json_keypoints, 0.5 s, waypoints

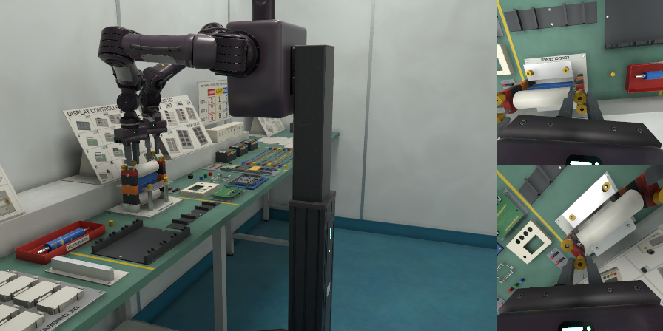R 554 -109 196, 0 0 -100, 57 82 0, 22. L 518 68 196, 0 0 -100, 18 98 0, 22. Base. Camera -420 1302 525, 37 -90 -22, -93 -38 -1
{"right": {"points": [554.2, -109.0, 316.3, 542.2, -126.1, 196.3, 566.4, -91.6, 196.3]}, "left": {"points": [517.6, 68.7, 315.9, 521.4, 88.9, 195.9, 513.8, 47.5, 196.0]}, "base": [0.0, 0.0, 0.000]}

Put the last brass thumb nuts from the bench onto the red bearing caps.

{"right": {"points": [553.6, -109.2, 304.4, 544.5, -122.1, 184.4, 562.9, -95.9, 184.4]}, "left": {"points": [517.7, 69.0, 304.1, 520.4, 84.2, 184.0, 514.9, 52.8, 184.1]}, "base": [0.2, 0.0, 0.000]}
